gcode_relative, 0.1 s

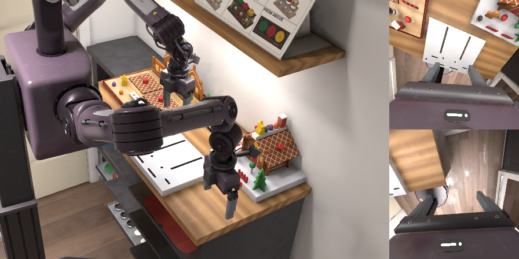R 363 -400 192, 0 0 -100, 0 -100 0, 110. L 425 -5 223, -2 -3 -100, 36 -93 2, 70. Base. Camera -205 -1249 1169, 40 70 -59, 89 -45 6

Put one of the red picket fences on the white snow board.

T2 G91 G1 X3.8 Y11.0 Z-6.6 A-0.5 B0.3 C4.0 S33.0
